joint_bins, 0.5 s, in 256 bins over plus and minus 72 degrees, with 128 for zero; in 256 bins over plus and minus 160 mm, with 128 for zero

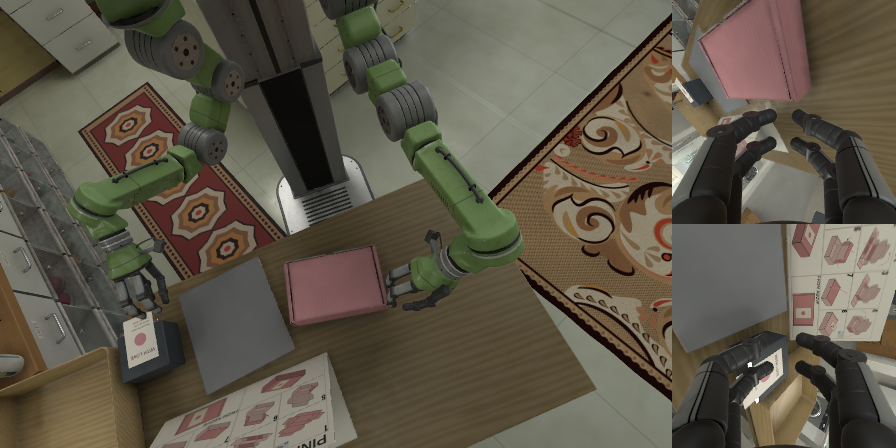R joints 46 -23 67 81 69 -103 -6, 522 -440 1036, 79 3 -61, 61 2 79, 26, tips 19 -21 147, 18 21 147, -18 21 146, -18 -21 146. L joints 4 43 43 16 81 -125 -64, 682 90 1026, 4 -60 -80, 38 75 -54, 16, tips 19 16 147, 18 -16 146, -18 -16 146, -18 16 146. Torso joints 709. Base. Camera 794 14 1771, -39 0 -92, 30 94 -13

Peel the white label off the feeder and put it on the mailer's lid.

158 129 125 121 161 122 104 54 128 128 128 128 128 128 128 128 128 128 128 128 130 137 121 126 143 104 121 25 128 129 129 128 127 129 128 127 129 128 130 129 124 128 128 128
